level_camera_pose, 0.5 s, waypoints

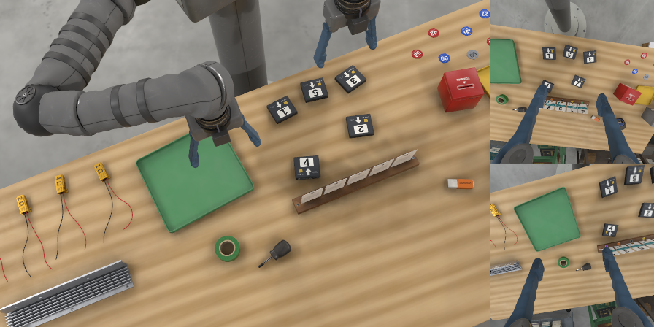R -140 987 436, 0 100 0, 95 0 31, 124. L 126 950 643, 0 100 0, 94 0 33, 106. Camera 1257, -9 92 37, 100 10 0
R465747359500600500595500531124 L531738411500600500594500533106

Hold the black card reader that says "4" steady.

R478759363500600500597500523092 L539744404500600500579500561080
